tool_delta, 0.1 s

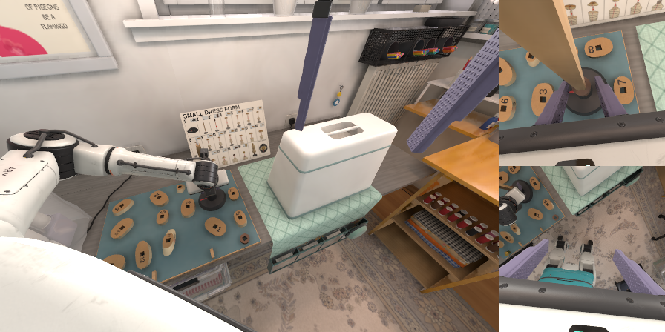R 138 117 187, 0 100 0, 94 0 -35, 128. L -163 547 421, -18 86 47, 93 0 36, 52. Base. Camera 633, 0 70 71, 100 0 0

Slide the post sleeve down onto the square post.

R500500500 L500500499500500500500 B500500500
